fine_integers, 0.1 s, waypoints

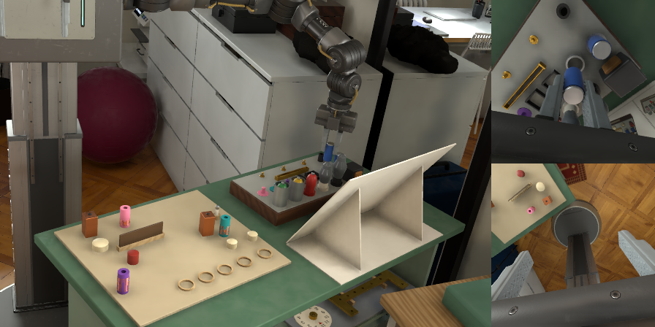R 383 -53 509, 0 0 -100, 0 -100 0, 110. L 254 770 130, -1 -1 -100, 64 77 -1, 23. Base. Camera 1734 -133 925, -82 36 -46, 34 93 12
38264,-5254,50885,-31413,-6,-5,11000,25391,77003,12971,-10623,-29527,155,2347,0,0,0

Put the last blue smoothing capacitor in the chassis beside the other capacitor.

38288,-5311,50871,-31412,-5,5,11000,25240,77422,10365,-10624,-29508,73,148,2,2,1
